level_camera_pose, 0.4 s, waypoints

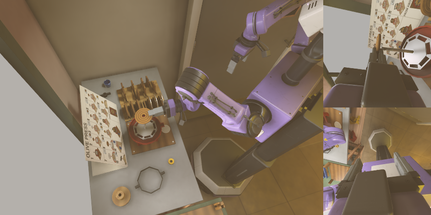R 351 653 626, 0 100 0, 70 0 71, 94. L -36 853 479, -96 11 -26, 11 99 3, 7. Base. Camera 1085, 2 86 52, 100 -2 0
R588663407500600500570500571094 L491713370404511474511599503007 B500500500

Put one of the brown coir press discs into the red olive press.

L491730370405516474516599505000
